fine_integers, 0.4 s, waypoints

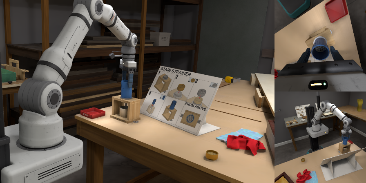R 656 128 192, 0 0 -100, 43 90 0, 69. Camera -486 -833 506, 77 60 -23, 62 -78 5
65622,12843,19205,-7006,-30620,11,6932

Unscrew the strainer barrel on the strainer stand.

65598,12899,19156,-20401,-23894,-14,6931
